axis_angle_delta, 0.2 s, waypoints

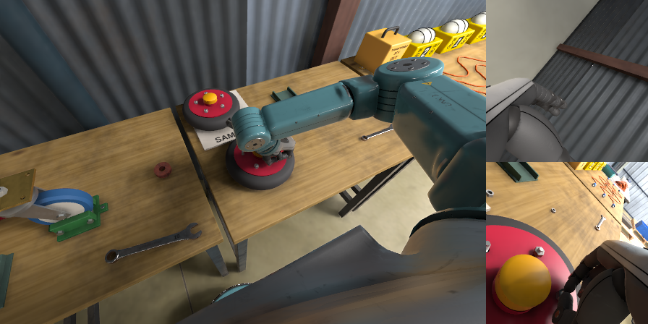R 410 -269 55, 0 0 -100, 7 -100 0, 0, tips 18 39 105, 19 57 106, 7 43 70. L 435 439 631, 100 -9 2, -8 -96 -26, 96, tips 15 12 123, 21 -106 124, 4 -106 125. Base. Head -25 54. Camera 135 -31 534, 53 -25 -81, -42 -91 0

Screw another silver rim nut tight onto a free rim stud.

right position: 0.1 -0.2 -0.1; rotation: 0.00 0.00 1.00 21.6; gripper: 0.0; thumb: 0.1 -0.3 0.0; index: 0.0 0.2 0.0; middle: 0.0 0.0 0.1
left position: -0.1 0.0 0.0
